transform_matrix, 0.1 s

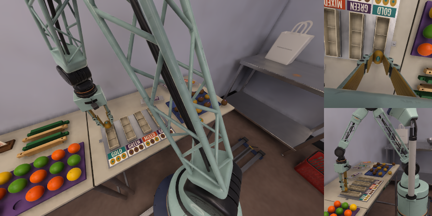R 581 272 940, 0 0 -100, 0 100 0, 41. Base. Head -30 46. Camera 49 170 1493, 60 -35 -72, -50 -87 0
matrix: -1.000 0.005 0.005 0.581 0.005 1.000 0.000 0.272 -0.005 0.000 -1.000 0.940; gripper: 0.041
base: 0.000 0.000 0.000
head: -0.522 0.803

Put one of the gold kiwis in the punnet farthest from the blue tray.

matrix: -1.000 0.003 0.005 0.581 0.003 1.000 0.001 0.272 -0.005 0.001 -1.000 0.927; gripper: 0.038
